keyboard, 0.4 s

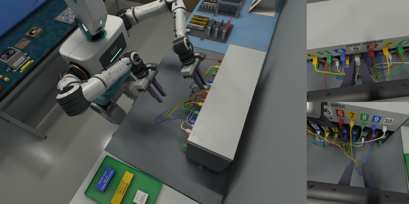R -56 772 493, 42 88 -22, -47 0 -89, 30. L 159 783 558, 42 88 -22, -46 -1 -89, 16. Base. Camera 968, -11 85 52, 99 13 0

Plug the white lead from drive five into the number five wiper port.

L> d2 f1 s1 x16
